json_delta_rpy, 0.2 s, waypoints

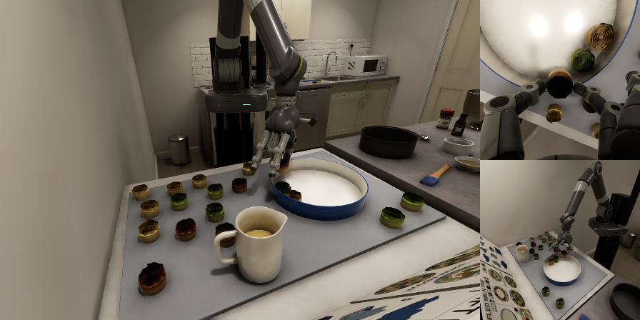R 503 223 112, 3 -2 -100, 84 -54 4, 47, tips 0 -37 176, 30 112 166, 0 33 177, -30 118 163. Base. Camera 1183 153 435, -90 -9 -43, -8 100 -4

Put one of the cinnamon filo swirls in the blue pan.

{"arm": {"position": {"x": 0.3, "y": 0.7, "z": -1.1}, "rotation": {"roll": 0.1, "pitch": 0.1, "yaw": 0.0}, "grip": 0.21, "thumb": {"thumb_x": 0.0, "thumb_y": 1.2, "thumb_z": -0.3}, "index": {"index_x": 0.0, "index_y": 0.9, "index_z": -0.5}, "middle": {"middle_x": 0.0, "middle_y": -2.4, "middle_z": -0.2}, "ring": {"ring_x": 0.0, "ring_y": 0.7, "ring_z": -0.6}}}
